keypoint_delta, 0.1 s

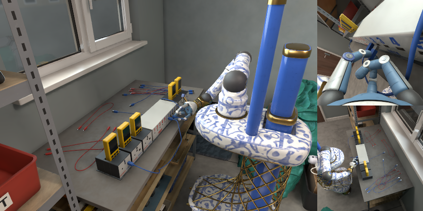R 81 688 1164, -84 16 -52, 3 96 26, 12, tips 0 -4 142, -18 -11 96, -5 17 146. Base. Camera 1501, -2 47 88, 100 4 0

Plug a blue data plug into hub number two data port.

R496498502501500497502508501t500519486i500500500m509475489 B500500500
